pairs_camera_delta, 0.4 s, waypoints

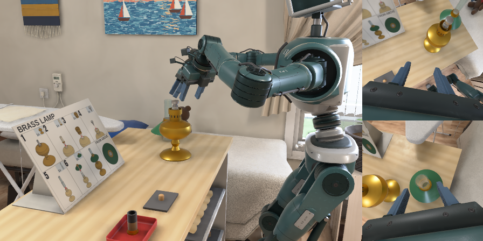R -35 -129 1697, -51 86 11, -25 -26 93, 66. L 32 -86 1247, -28 71 64, 83 -15 53, 56. Base. Camera 566, 0 -96 -27

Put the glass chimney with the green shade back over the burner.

R: position x=-12 y=+20 z=+2 rotation rx=+0.0 ry=+0.0 rz=+0.1 grip=-3 | L: position x=+0 y=+0 z=+0 | base forward=+0 left=+0 turn_left=+0.0
